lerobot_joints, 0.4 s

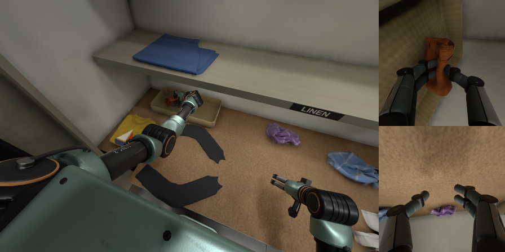R joints -16 14 135 10 -88 -74, 421 -266 883, 49 0 -87, 9 99 5, 49, tips 0 -34 146, 12 32 146, -12 32 146. L joints 46 -3 37 -57 -61 -102, 735 368 871, 44 70 -56, 30 47 83, 9, tips 0 11 145, 12 -15 146, -12 -15 146. Torso joints 726. Base. Head 22 52. Camera 123 28 1480, 57 23 -79, 37 -93 0
{"right_j1.pos": -15.9, "right_j2.pos": 13.6, "right_j3.pos": 134.6, "right_j4.pos": 9.5, "right_j5.pos": -88.1, "right_j6.pos": -74.5, "right_grip.pos": 39, "right_thumb_x.pos": 0.0, "right_thumb_y.pos": -33.9, "right_thumb_z.pos": 145.9, "right_index_x.pos": 11.5, "right_index_y.pos": 31.7, "right_index_z.pos": 146.4, "right_middle_x.pos": -11.5, "right_middle_y.pos": 32.1, "right_middle_z.pos": 146.4, "left_j1.pos": 45.6, "left_j2.pos": -3.2, "left_j3.pos": 37.3, "left_j4.pos": -57.0, "left_j5.pos": -61.4, "left_j6.pos": -101.6, "left_grip.pos": 7, "left_thumb_x.pos": 0.0, "left_thumb_y.pos": 11.2, "left_thumb_z.pos": 145.2, "left_index_x.pos": 11.5, "left_index_y.pos": -15.3, "left_index_z.pos": 146.1, "left_middle_x.pos": -11.5, "left_middle_y.pos": -14.7, "left_middle_z.pos": 146.3, "t1.pos": 726.0, "forward.pos": 0.0, "left.pos": 0.0, "turn_left.pos": 0.0, "pan.pos": 21.9, "tilt.pos": 52.0}

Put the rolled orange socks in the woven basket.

{"right_j1.pos": -15.9, "right_j2.pos": 13.6, "right_j3.pos": 134.6, "right_j4.pos": 9.6, "right_j5.pos": -88.1, "right_j6.pos": -74.4, "right_grip.pos": 39, "right_thumb_x.pos": 0.0, "right_thumb_y.pos": -33.6, "right_thumb_z.pos": 145.9, "right_index_x.pos": 11.5, "right_index_y.pos": 32.2, "right_index_z.pos": 146.2, "right_middle_x.pos": -11.5, "right_middle_y.pos": 32.8, "right_middle_z.pos": 146.1, "left_j1.pos": 48.1, "left_j2.pos": -2.5, "left_j3.pos": 31.6, "left_j4.pos": -57.1, "left_j5.pos": -59.4, "left_j6.pos": -99.2, "left_grip.pos": 0, "left_thumb_x.pos": 0.0, "left_thumb_y.pos": -12.1, "left_thumb_z.pos": 131.3, "left_index_x.pos": 11.5, "left_index_y.pos": 3.8, "left_index_z.pos": 138.2, "left_middle_x.pos": -11.5, "left_middle_y.pos": 5.7, "left_middle_z.pos": 137.4, "t1.pos": 726.1, "forward.pos": 0.0, "left.pos": -0.1, "turn_left.pos": 0.0, "pan.pos": 21.9, "tilt.pos": 52.0}
